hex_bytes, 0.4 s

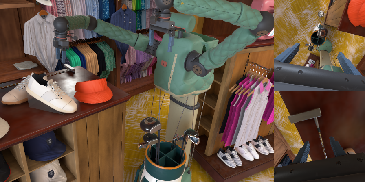R -438 511 1378, -9 99 -8, 67 0 -74, 57. L 126 317 1094, 0 100 0, -67 0 75, 110. Camera 1996, 2 46 89, 100 -5 0

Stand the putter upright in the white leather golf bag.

47B805A077F76CF80082580E801806800800800000
